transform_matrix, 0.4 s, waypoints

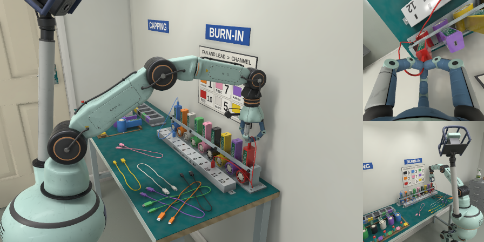R 606 -162 188, 1 -5 -100, 86 50 -2, 1, tips 0 -8 132, 8 5 132, -7 4 133. Base. Camera -131 -939 683, 45 81 -37, 87 -49 -1
matrix: -0.503 0.864 0.006 0.606 0.863 0.503 -0.048 -0.162 -0.044 -0.019 -0.999 0.188; gripper: 0.001; thumb: 0.000 -0.008 0.132; index: 0.008 0.005 0.132; middle: -0.007 0.004 0.133
base: 0.000 0.000 0.000

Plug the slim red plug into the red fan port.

matrix: -0.504 0.864 -0.001 0.606 0.863 0.503 -0.052 -0.163 -0.045 -0.027 -0.999 0.186; gripper: 0.015; thumb: 0.000 -0.018 0.133; index: 0.015 0.009 0.133; middle: -0.015 0.009 0.132
